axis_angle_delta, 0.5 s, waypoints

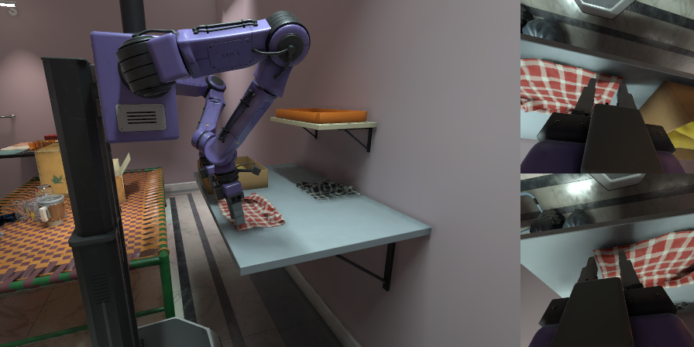R 281 -145 841, 20 0 -98, -1 100 0, 41. L 279 98 841, 19 0 -98, 0 100 0, 41. Base. Camera 57 -903 1191, 36 90 -26, 93 -37 -1

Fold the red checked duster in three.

right position: -0.1 0.0 -2.0; rotation: 0.02 1.00 -0.01 11.1
left position: 0.0 -0.1 -2.0; rotation: -0.04 1.00 0.00 11.2
base: 0.0 0.0 0.0
